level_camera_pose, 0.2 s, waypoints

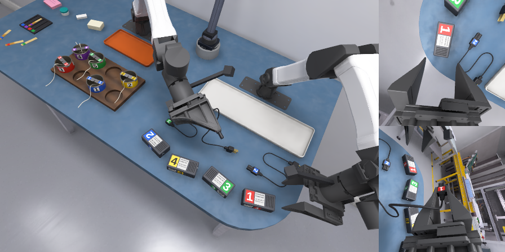R 99 488 297, 41 24 -88, -19 -92 -34, 20. L 289 596 163, -32 95 -4, 25 12 96, 68. Camera 687, 5 85 52, 100 -6 0
R525622324541524412481408466020 L572649291468595496525512596068

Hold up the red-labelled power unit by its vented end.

R525622324541524412481408466010
